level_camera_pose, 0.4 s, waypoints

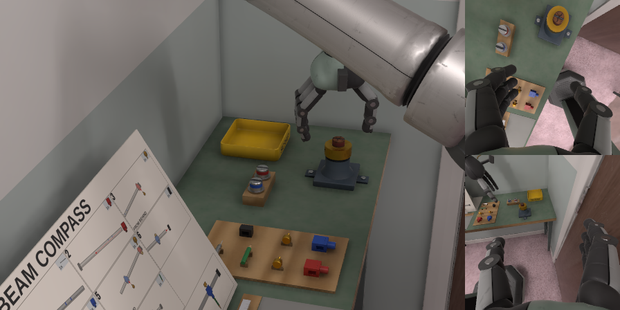R 587 482 1303, -80 50 33, 37 -2 93, 126, tips 0 -75 145, 23 74 147, 0 74 147, -23 74 147. L 162 597 1199, -1 99 15, 100 1 1, 90, tips 0 58 146, 23 -50 147, 0 -50 147, -23 -50 147. Base. Camera 778, -1 48 88, 100 2 0
R647620576420550533537498593126t500500500i500500500m500500500r500500500 L541649550499599515600501501090t500500500i500500500m500500500r500500500 B500500500

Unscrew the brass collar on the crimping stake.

L546660571500600504600501497084t500498499i500501500m500501500r500501500
